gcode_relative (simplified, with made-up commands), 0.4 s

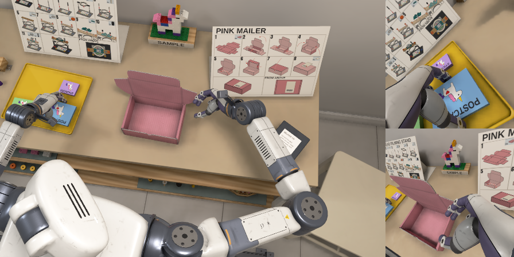R 534 -160 212, -32 69 -65, 95 20 -25, 40, tips 15 19 124, 23 74 125, 6 74 125, -10 40 66, -22 39 59. L 479 397 17, 2 0 -100, -100 6 -2, 91, tips 15 6 124, 24 -98 126, 7 -102 125, -10 -41 66, -21 -39 60. Base. Camera 48 -254 1330, 34 8 -94, 23 -97 0

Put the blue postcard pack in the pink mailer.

T1 G91 G1 X3.1 Y4.7 Z6.6 A2.5 B10.7 C-11.9 S40.3
T2 G91 G1 X0.0 Y0.0 Z0.0 A0.0 B0.0 C0.0 S84.6
T2 M100 (thumb) 0.0 0.5 -0.3
T2 M100 (index) -1.1 0.8 -0.3
T2 M100 (middle) 0.0 3.8 -0.6
